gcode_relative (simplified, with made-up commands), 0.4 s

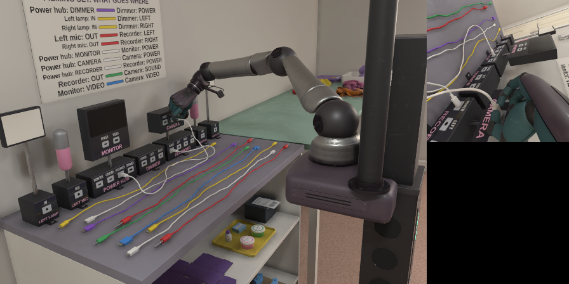R 727 -141 165, 51 8 -85, -9 100 4, 2, tips 20 34 106, 18 58 108, 6 45 63, -10 43 56, -22 42 51. Base. Camera -195 988 519, 53 -80 -30, -84 -54 -5

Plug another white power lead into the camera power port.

G91 G1 X1.9 Y-0.7 Z-0.3 A-11.9 B-0.4 C-0.2 S0.0
